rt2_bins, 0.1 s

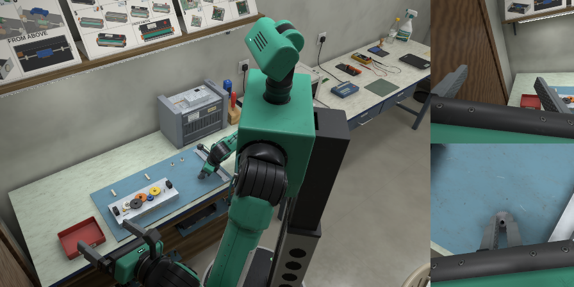R 340 -299 39, 47 -6 -88, -12 -99 0, 13. L 397 465 623, 89 -45 -7, -44 -82 -38, 110. Base. Camera 101 849 1278, 11 -74 -66, -99 -17 2

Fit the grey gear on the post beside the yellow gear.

0 129 128 134 128 128 128 255 128 128 128 128 128 128 0 128 128 128
